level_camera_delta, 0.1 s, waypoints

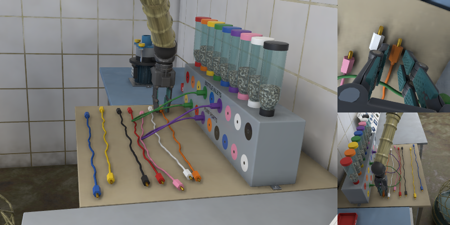R -3 475 1484, -2 100 6, 97 1 23, 28. Base. Camera 503, 2 32 95, 100 -5 0

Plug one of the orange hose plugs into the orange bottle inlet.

R500504500500500500500 B500500500
